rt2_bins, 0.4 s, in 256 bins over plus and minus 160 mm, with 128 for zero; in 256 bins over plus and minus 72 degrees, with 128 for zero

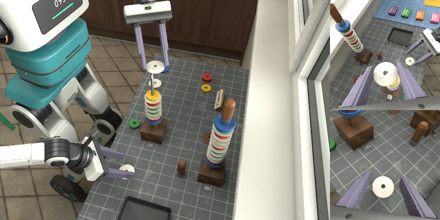R 456 -227 48, 42 49 -77, 76 -64 0, 68. L 477 -28 339, 39 -51 -77, -79 -61 0, 53. Base. Camera 763 -587 870, -27 59 -76, 91 42 0

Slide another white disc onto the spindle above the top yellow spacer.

0 128 128 128 128 128 128 120 122 120 126 128 128 129 168 128 128 128
